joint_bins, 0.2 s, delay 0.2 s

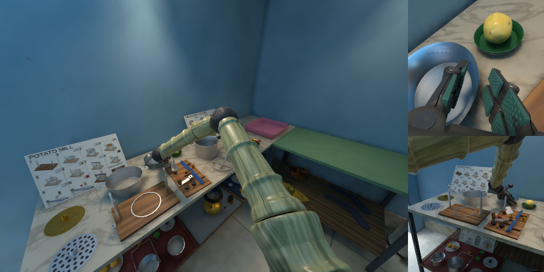R joints 110 22 38 81 56 48 141, 1026 -235 50, 69 -30 -66, -66 -62 -42, 36. Torso joints 574. Camera 129 -48 673, 77 -46 -45, -51 -86 0

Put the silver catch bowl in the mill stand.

128 128 128 128 128 128 128 0 128
